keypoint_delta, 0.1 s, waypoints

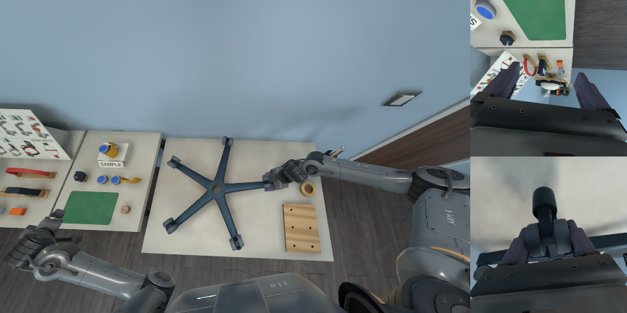R 164 801 165, -43 90 -4, 10 0 -100, 62. L -702 648 -28, -65 71 26, -37 0 -93, 94. Base. Head -8 69. Camera 915, 0 93 36, 100 0 0

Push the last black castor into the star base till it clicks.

R500500501501500517500500485 L501500500 B500500500 E500499
